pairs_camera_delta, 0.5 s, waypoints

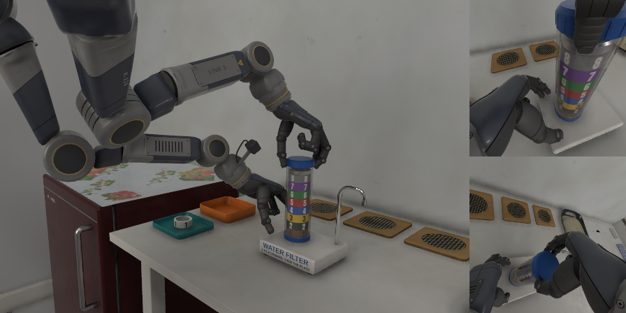R 142 11 844, -2 98 19, 99 0 11, 53, tips 15 13 124, 23 81 125, 6 81 125, -10 40 63, -21 39 57. L 112 156 904, 35 91 -23, -73 12 -67, 72, tips 15 -3 124, 24 -90 125, 6 -91 125, -10 -40 66, -21 -39 60. Base. Camera 388, 1 -98 -19

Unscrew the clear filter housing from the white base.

R: position x=+1 y=+0 z=+0 rotation rx=+0.8 ry=-59.8 rz=-11.6 grip=-15 thumb thumb_x=+1 thumb_y=+24 thumb_z=-5 index index_x=-1 index_y=-14 index_z=-2 middle middle_x=+1 middle_y=-15 middle_z=-3 ring ring_x=+0 ring_y=+0 ring_z=-4 little little_x=+0 little_y=+1 little_z=-3 | L: position x=+0 y=+0 z=+0 grip=+1 thumb thumb_x=+0 thumb_y=+0 thumb_z=+0 index index_x=+0 index_y=+0 index_z=+0 middle middle_x=+0 middle_y=-1 middle_z=+0 ring ring_x=+0 ring_y=+0 ring_z=+0 little little_x=+0 little_y=+0 little_z=+0 | base forward=+0 left=+0 turn_left=+0.0
